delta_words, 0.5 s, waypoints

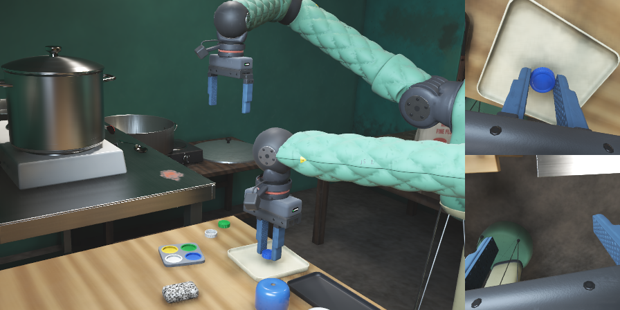R 1 254 1304, 0 100 0, -71 0 71, 110. L 93 479 948, 0 100 1, -71 0 71, 27. Camera 507, 1 29 96, 100 -4 0

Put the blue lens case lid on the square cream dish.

R right 0 tipaway 0 L down 10 away 1 tipaway 0 open 10
